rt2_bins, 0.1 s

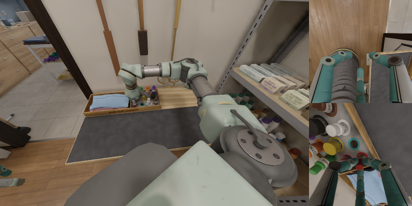R 554 -222 68, 20 -10 -98, -2 99 -10, 14, tips 0 -15 146, 12 7 146, -14 8 146. L 390 301 145, 18 1 -98, 98 1 18, 48, tips 0 32 147, 27 -16 147, -28 -16 147. Base. Head -36 46. Camera 91 -46 546, 56 -41 -72, -58 -81 0

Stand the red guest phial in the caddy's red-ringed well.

0 128 128 128 128 128 128 233 128 126 129 129 129 128 126 130 129 128 128 128 128 128 128 169 128 128 128 128 128 128 128 128 128 128 128 128 128 128
